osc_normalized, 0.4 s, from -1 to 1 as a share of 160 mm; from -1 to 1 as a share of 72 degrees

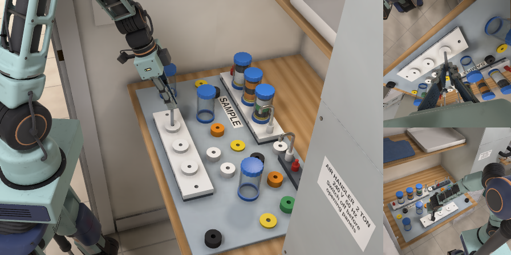R 318 320 146, 34 0 -94, 0 100 0, 9. Base. Camera 430 -692 989, -4 73 -68, 100 6 1

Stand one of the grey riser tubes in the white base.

[-0.001, 0.005, -0.091, 0.003, 0.000, 0.000, 0.91, 0.000, 0.000, 0.000]
